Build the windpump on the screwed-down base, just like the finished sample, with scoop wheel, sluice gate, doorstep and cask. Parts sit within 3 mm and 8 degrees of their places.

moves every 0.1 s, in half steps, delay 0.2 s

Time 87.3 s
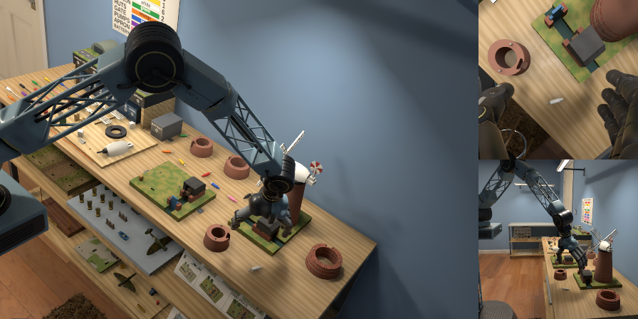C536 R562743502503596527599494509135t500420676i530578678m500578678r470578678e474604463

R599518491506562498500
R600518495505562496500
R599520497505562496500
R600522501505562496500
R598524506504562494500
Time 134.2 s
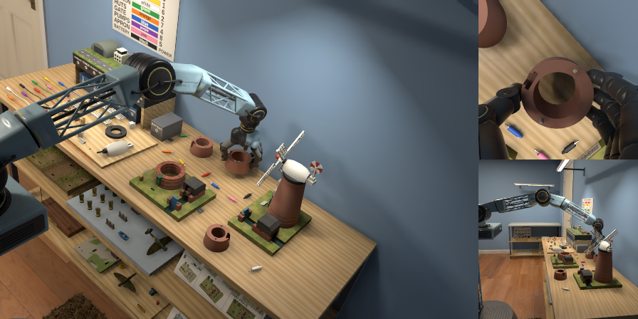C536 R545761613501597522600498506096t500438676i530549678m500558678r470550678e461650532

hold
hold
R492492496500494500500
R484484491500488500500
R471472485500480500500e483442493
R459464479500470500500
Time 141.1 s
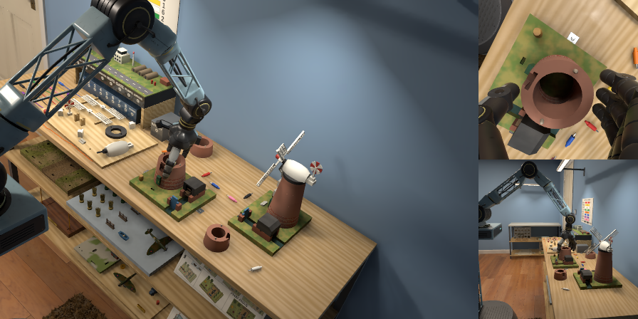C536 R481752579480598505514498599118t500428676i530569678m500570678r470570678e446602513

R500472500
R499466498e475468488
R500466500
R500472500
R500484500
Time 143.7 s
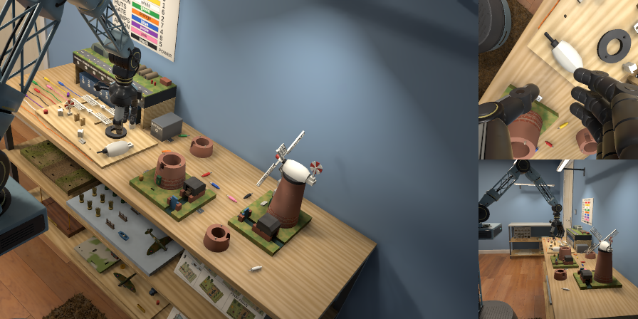C536 R426736606499600505502495600045t500461676i530530678m500529678r470530678e404587524

R410528546502494489500t500502500i500499500m500499500r500499500
R410532544502494489500t500505500
R410538544503494490500t500504500
R413542543503494490500t500505499i500498499m500498499r500498499e421524530
R418548539503494490500t500512496i500494498m500494498r500494498e419528528
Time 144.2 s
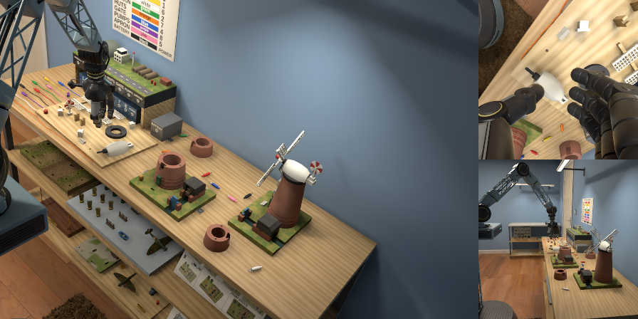C536 R403742617507600506496494600036t500467676i530527678m500527678r470527678e387592533

R424550537503494490500t500501500i500501500m500501500r500501500
R435552531501494491500
R452548525502496493500
R465542516502498495500
R480532509
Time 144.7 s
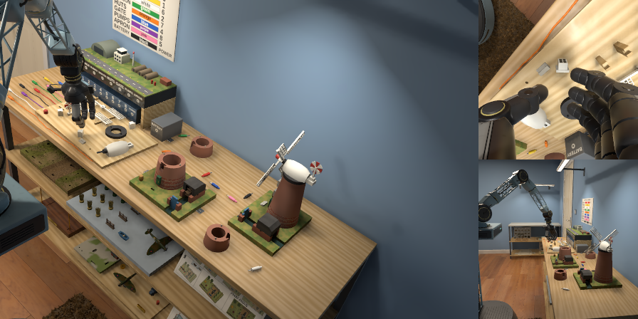C536 R383755627515599507491494599031t500472675i530527678m500526678r470527678e368603543

R489522504502498499500
R496514501
R500510500
hold
hold
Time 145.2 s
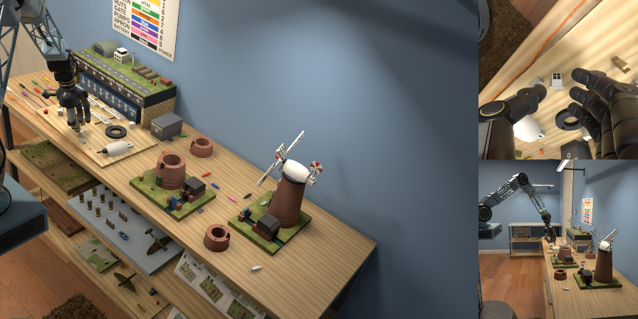C536 R379761629516598509489493599034t500471675i530527678m500527678r470528678e363608547

hold
R500504500
R498510501
R498518501
R497522499
R499526498
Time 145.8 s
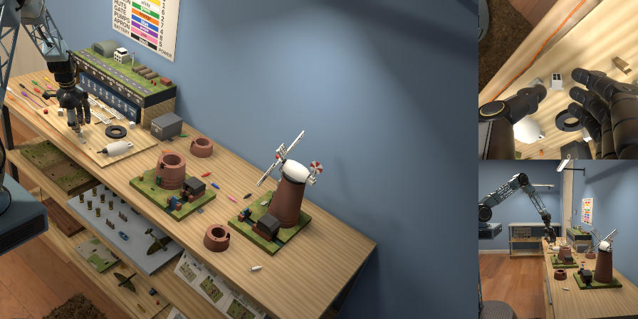C536 R379762629516598509489493599034t500470675i530527678m500527678r470528678e363609547

R500526500
R498520501
R498512501
R500506500
hold
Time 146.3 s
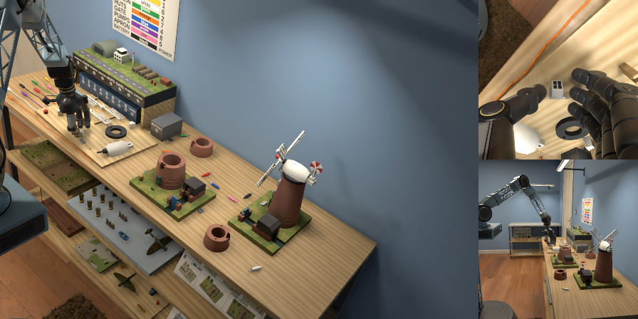C536 R379767629516598509489493599034t500470675i530527678m500527678r470528678e362613549

hold
hold
Rt500501500i500499500m500499500r500498500
Rt500504500i500495500m500496500r500495500
Rt500508500i500492500m500492500r500492500
Rt500510500i500490500m500490500r500490500
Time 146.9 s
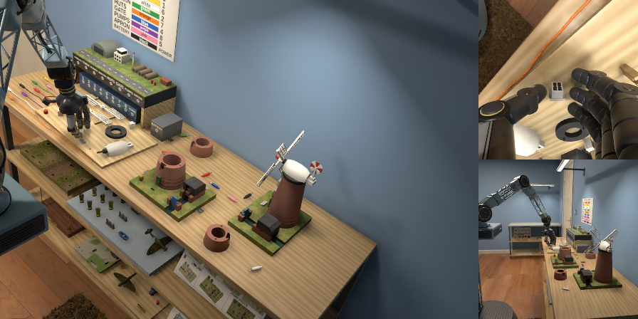C536 R379768629516598509489493599033t500471675i530527678m500527678r470527678e362613550

Rt500504500i500495500m500496500r500495500
Rt500504500i500495500m500496500r500495500
Rt500503499i500498499r500498499
Rt500512496i500494498m500493498r500493498
Rt500520491i500490496m500489496r500490496
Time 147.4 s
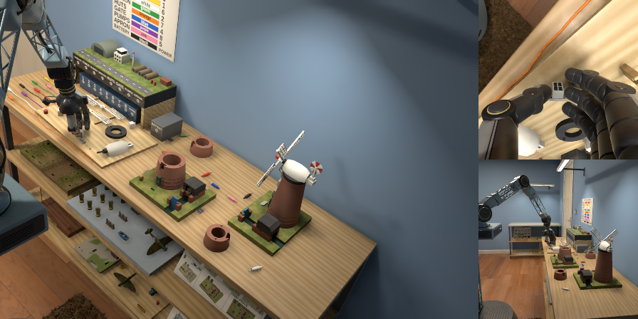C536 R379768629516598509489493599017t500479675i530517678m500519678r470517678e362613550

Rm500488496
Rt500515494m500486495r500494498
Rt500509497i500498500m500483494r500498500
Rt500506499i500500501m500486496r500500501
Rt500504499i500502501m500487496r500502501
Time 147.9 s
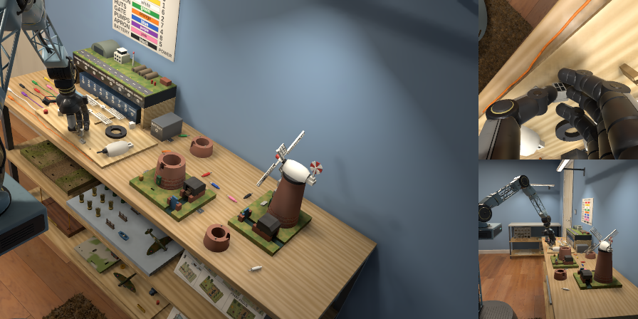C536 R379768629516598509489493599012t500487673i530508674m500522679r470507674e362613550

R500500500t500502499i500503501m500488496r500503501
R500496500t500501500i500504502m500490497r500504502
R500486500t500499500i500504501m500491497r500504501
R500478500i500503501r500503501
R500472500t500502500
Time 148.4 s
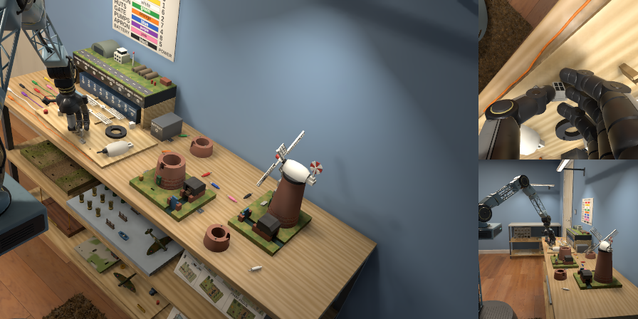C536 R379767629516598509489493599014t500483675i530511676m500520679r470510676e362613549

R500472500t500504499m500492497
R500476500t500507498i500499500m500491497r500499500
R500482500
R500490500t500506498
Rt500505498m500493498
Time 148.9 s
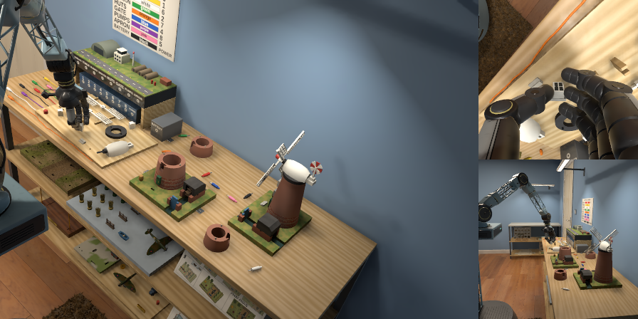C536 R379760629516598509489493599014t500482675i530512677m500519678r470512677e363608546

Rt500504499
Rt500503499i500501500r500501500
R501502497500498500500t500502500i500501501m500494499r500501501
R510500492498496501500i500502501r500502501
R523496486498494501500
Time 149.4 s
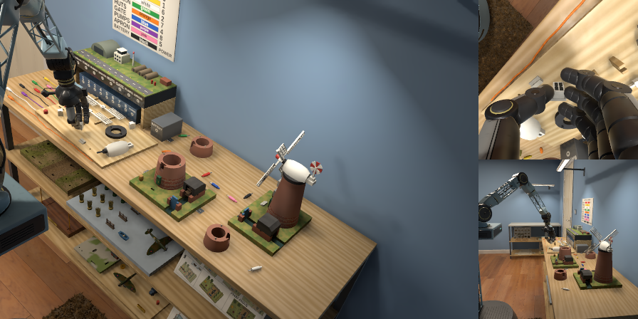C536 R379759629516598509489493599014t500482676i530512676m500519678r470512677e363607546

R540492475497490499500t500502499m500495498
R554488462497486499500t500501499r500501500
R575482448496482499500i500501500m500496498
R593478438494478500500m500497499r500501500
R602474435492476501500t500503499m500497499
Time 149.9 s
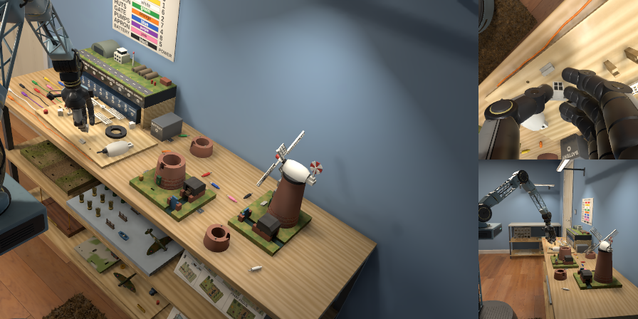C536 R388757623516598508481495598015t500480676i530513677m500518678r470513677e368604544

R603474432492474501500t500505499m500495499r500499500
R605474429493474498500t500506498i500499500
R606474429493472498500m500494498
R605474429493474498500t500504499m500494498
R606476429491474499500t500503499m500495498
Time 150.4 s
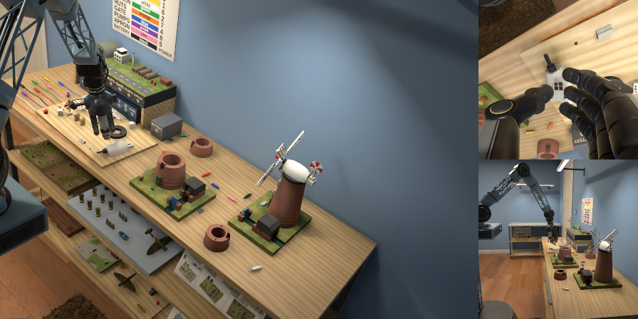C536 R414750606515599506459500591014t500481676i530514677m500519679r470513677e387593534

R605476429492474496500t500502499
R605474431492474496500t500501499i500501500r500501500
R605474429492474496500t500501500m500496499
R605474429492474496500
R603476430494474496500t500504499i500499500m500495498
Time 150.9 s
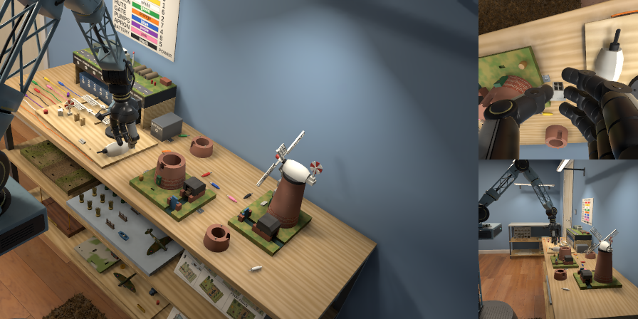C536 R441743588516599504439507579015t500480676i530514677m500518678r470513677e405585521

R598478436494474496500r500499500
R586484442494478496500
R570490452495482498500
R548498466497488499500t500503499i500501500m500496499
R534506477499492498500t500502499r500501500
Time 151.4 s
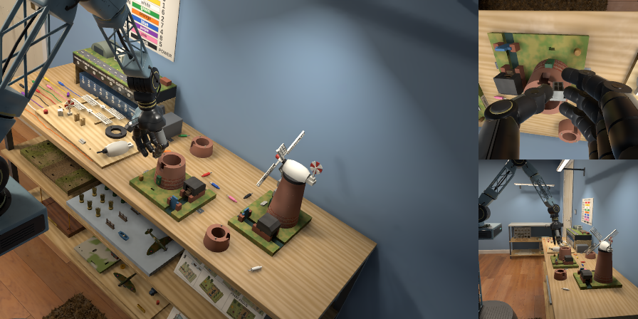C536 R466737571519598503423513563014t500480676i530513677m500518678r470513677e419580508

R518510490
R507512495
R500510500
Rt500504499m500495498
R501504502i500499500r500499500
